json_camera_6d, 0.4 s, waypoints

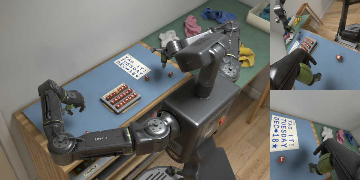R 156 -149 1654, -6 68 73, -8 -73 68, 16, tips 15 25 125, 15 69 125, 6 43 74, -10 40 66, -21 39 59. L -272 99 1369, -14 60 79, -90 26 -36, 16, tips 15 -25 124, 15 -70 126, 6 -43 74, -10 -40 66, -21 -39 59. Base. Camera 1203, 6 -68 -73
{"right": {"position": [0.156, -0.149, 1.654], "rotation": [-0.995, 0.017, -0.099, -0.080, -0.730, 0.679], "gripper": 0.016, "thumb": [0.015, 0.025, 0.125], "index": [0.015, 0.069, 0.125], "middle": [0.006, 0.043, 0.074], "ring": [-0.010, 0.040, 0.066], "little": [-0.021, 0.039, 0.059]}, "left": {"position": [-0.272, 0.099, 1.369], "rotation": [0.423, 0.753, -0.503, -0.896, 0.264, -0.358], "gripper": 0.016, "thumb": [0.015, -0.025, 0.124], "index": [0.015, -0.070, 0.126], "middle": [0.006, -0.043, 0.074], "ring": [-0.010, -0.040, 0.066], "little": [-0.021, -0.039, 0.059]}, "base": [0.000, 0.000, 0.000]}

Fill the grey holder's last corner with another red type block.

{"right": {"position": [0.156, -0.149, 1.654], "rotation": [-0.995, 0.016, -0.099, -0.080, -0.729, 0.679], "gripper": 0.016, "thumb": [0.015, 0.025, 0.125], "index": [0.015, 0.067, 0.125], "middle": [0.006, 0.044, 0.074], "ring": [-0.010, 0.040, 0.066], "little": [-0.021, 0.039, 0.059]}, "left": {"position": [-0.271, 0.098, 1.370], "rotation": [0.422, 0.753, -0.504, -0.896, 0.263, -0.357], "gripper": 0.016, "thumb": [0.015, -0.025, 0.124], "index": [0.015, -0.070, 0.126], "middle": [0.006, -0.044, 0.074], "ring": [-0.010, -0.041, 0.065], "little": [-0.021, -0.039, 0.059]}, "base": [0.000, 0.000, 0.000]}
